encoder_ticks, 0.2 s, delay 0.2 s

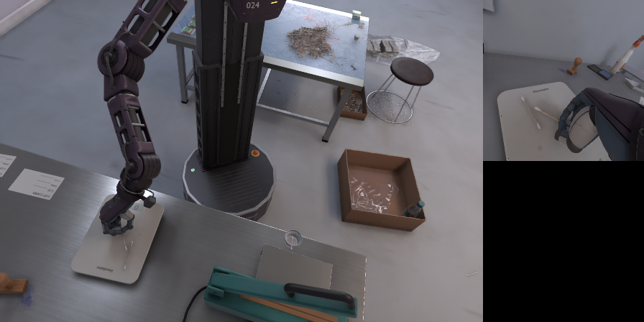R joints 23 51 -39 67 15 -60 118, 478 -504 884, 31 0 -95, 2 -100 1, 0, tips 14 33 90, 16 43 92, 6 37 58, -8 34 52, -18 34 46. Torso joints 829. Camera 859 -388 1650, -52 27 -81, 36 93 8
2305,2633,1608,2806,2216,1361,3391,0,14,33,90,16,43,92,6,37,58,-8,34,52,-18,34,46,829

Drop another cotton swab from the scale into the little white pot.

2307,2685,1573,2909,2271,1373,3229,0,15,36,89,16,40,90,5,36,58,-8,34,52,-18,34,46,829
